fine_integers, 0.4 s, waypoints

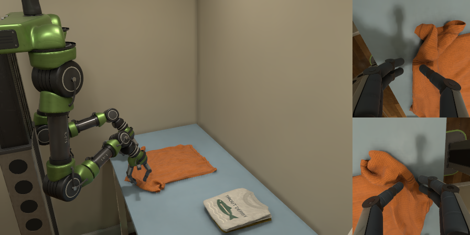R 350 -34 845, 0 0 -100, -100 5 0, 31, tips 0 -25 146, 12 23 147, -12 23 147. L 355 253 844, 0 0 -100, 93 -35 0, 31, tips 0 26 146, 12 -23 147, -12 -23 147. Base. Camera 111 -1264 1693, 31 87 -39, 94 -35 -3
35004,-3417,84508,-21607,22799,13,3069,0,-2491,14570,1151,2287,14661,-1151,2289,14679,35543,25272,84437,-25833,-17824,-44,3142,0,2557,14551,1152,-2274,14663,-1151,-2315,14686,0,0,0

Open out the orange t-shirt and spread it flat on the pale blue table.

43013,-10967,91415,-19337,24846,42,3034,0,-2473,14572,1151,2299,14655,-1152,2302,14674,43383,25511,91251,-26575,-16598,41,3029,0,2476,14530,1152,-2287,14657,-1151,-2292,14717,-4,18,-1
